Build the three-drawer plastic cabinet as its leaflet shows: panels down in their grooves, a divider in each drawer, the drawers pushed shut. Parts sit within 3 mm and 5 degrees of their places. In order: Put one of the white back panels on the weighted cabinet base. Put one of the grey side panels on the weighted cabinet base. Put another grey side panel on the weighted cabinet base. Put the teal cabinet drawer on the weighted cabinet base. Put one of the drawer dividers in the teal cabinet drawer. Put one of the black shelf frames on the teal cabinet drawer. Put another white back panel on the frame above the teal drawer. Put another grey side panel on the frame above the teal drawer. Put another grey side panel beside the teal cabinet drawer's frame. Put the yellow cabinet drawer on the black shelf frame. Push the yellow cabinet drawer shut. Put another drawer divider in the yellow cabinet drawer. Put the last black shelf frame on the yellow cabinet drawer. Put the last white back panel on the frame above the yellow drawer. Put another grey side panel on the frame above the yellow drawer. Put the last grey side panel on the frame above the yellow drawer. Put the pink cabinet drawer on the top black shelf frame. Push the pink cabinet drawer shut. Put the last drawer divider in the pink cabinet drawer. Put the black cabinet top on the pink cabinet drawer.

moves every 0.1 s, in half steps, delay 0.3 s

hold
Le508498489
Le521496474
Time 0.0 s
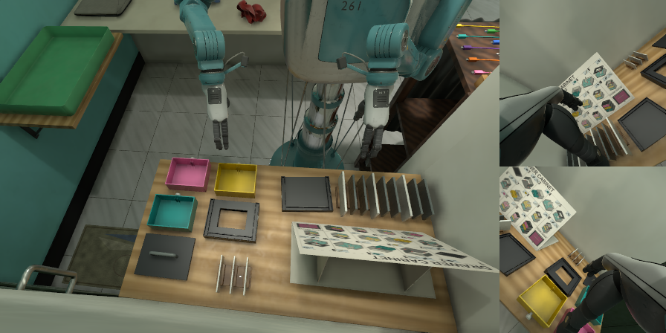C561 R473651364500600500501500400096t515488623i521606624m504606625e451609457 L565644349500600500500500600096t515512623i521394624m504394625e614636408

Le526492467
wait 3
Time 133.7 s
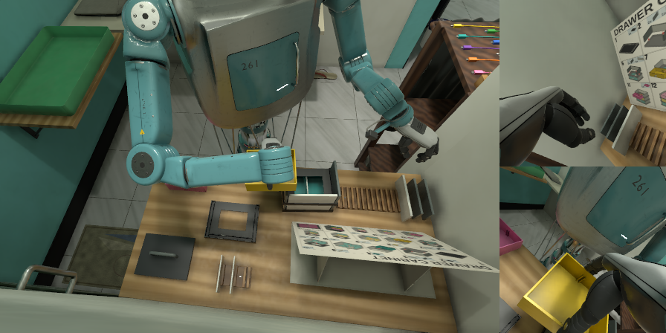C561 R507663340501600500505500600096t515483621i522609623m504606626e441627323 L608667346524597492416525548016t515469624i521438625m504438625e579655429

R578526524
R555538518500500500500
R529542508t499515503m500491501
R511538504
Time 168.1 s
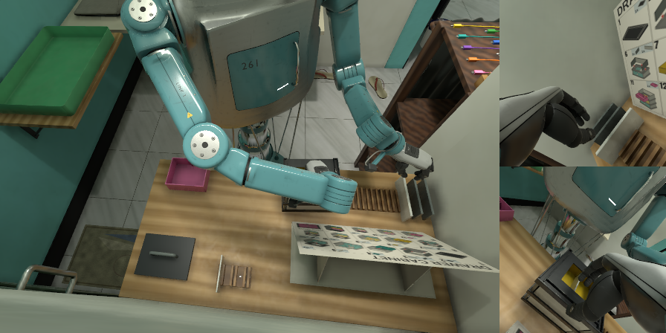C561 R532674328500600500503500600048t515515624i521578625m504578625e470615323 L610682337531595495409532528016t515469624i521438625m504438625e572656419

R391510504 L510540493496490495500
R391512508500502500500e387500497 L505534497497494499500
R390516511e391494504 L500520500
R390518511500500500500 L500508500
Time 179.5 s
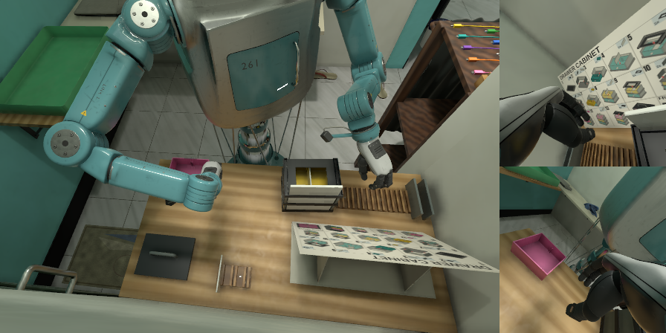C561 R462679332500600500505500600048t515515624i521578625m504578625e401612327 L575668327514598489445517582016t515469624i521438625m504438625e585649414

L575540504494464492500e501502506
L575536504493464490500e497502499
L573534505493466490500
L571530505493466490500
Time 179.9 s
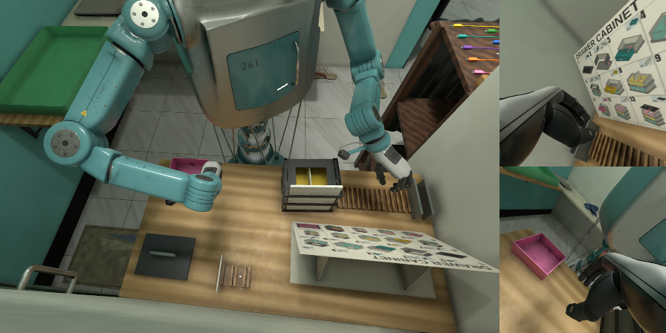C561 R462679332500600500505500600048t515515624i521578625m504578625e401612327 L592676328521597488426524563016t515469624i521438625m504438625e585651418

L571528504494464492500
L568530503494464492500
L563534505494464492500
L554538505494468492500
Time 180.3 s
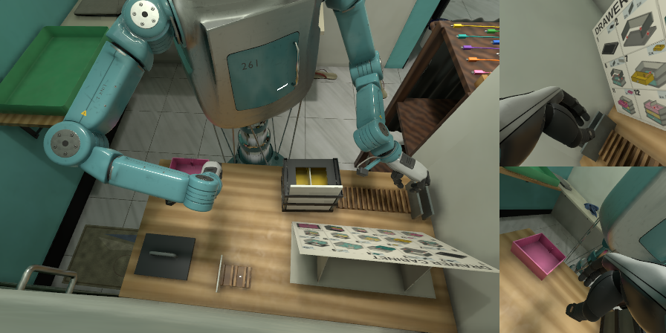C561 R463679332500600500505500600048t515515624i521578625m504578625e401612327 L608683329530595490415532541016t515469624i521438625m504438625e584651417

L541538502494472492500
L525538501496480495500
L513532500498488496500
L504520500
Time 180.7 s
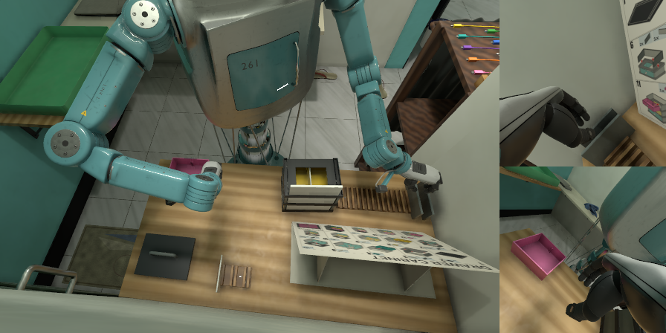C561 R463679332499600500505500600048t515515624i521578625m504578625e401612327 L620691330537593495409538518016t515469624i521438625m504438625e581651412

L500508500
hold
hold
hold
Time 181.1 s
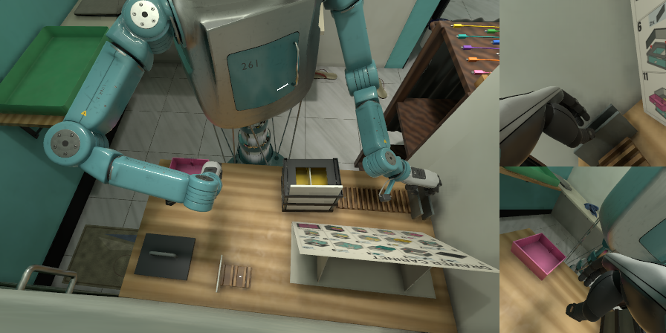C561 R463679332499600500505500600048t515515624i521578625m504578625e401612327 L623696330540592497409540510016t515469624i521438625m504438625e578650407

L500512500498500501500
L501526502
L500532500
L500528500t500497500i500502500m500502500
L500524500t500495500i500504500m500505500
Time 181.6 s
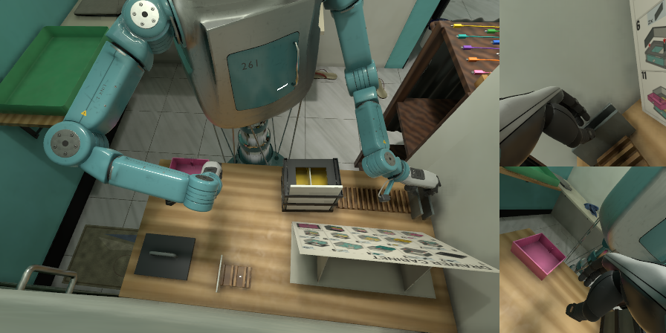C561 R463679332499600500505500600048t515515624i521578625m504578625e401612327 L623698330539592496409540510016t515469624i521438625m504438625e578650407

L500520500499500503500i500504500
L497512499501500511500t500496500i500505500m500505500
L496504500501500521500t500496500i500505500m501505500
L496500500501500526500t500496500i500505500m501505500e516494506
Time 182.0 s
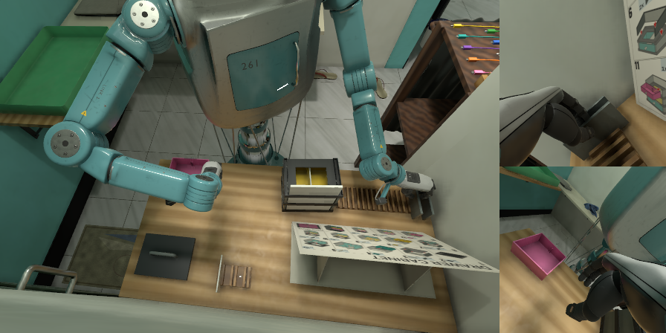C561 R463680332499600500505500600048t515515624i521578625m504578625e401612327 L623704330539592496409539510010t515466624i521440625m504441625e577650406

L494498501503500525500t500499500i500502500m500501500
L496498500501500515500t500493498i500503499m500501499
L497500499501500506500t501487495i499507497m500503498
Lt502484494i499510496m500505497
